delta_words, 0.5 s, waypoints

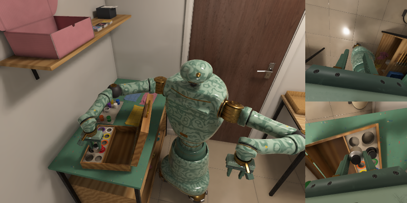R -352 828 670, 0 100 2, -99 0 13, 38. L 375 803 468, 0 100 0, -96 0 28, 41. Base. Camera 1750, -1 60 80, 100 2 0

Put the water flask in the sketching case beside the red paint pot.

R down 43 near 20 ccw 1 close 38 L right 0 tipaway 1 B500500500
